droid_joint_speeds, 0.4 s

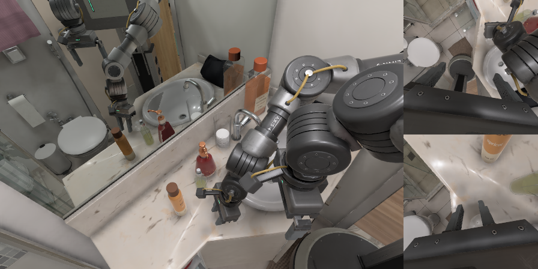R joints 86 7 -122 63 -46 -3 136, 672 -106 48, 30 8 -95, 26 -97 0, 35. L joints 132 -14 -137 86 -32 44 -165, 527 -27 323, 0 0 -100, 0 -100 0, 110. Torso joints 840. Camera 655 154 760, 8 -66 -75, -100 -1 -9

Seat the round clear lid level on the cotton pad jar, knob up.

[0.04, 0.28, -0.03, 0.65, 0.02, -0.35, 0.21, 0.61, -0.01, 0.01, -0.01, 0.00, 0.00, 0.00, -0.01, 0.00, 0.000]
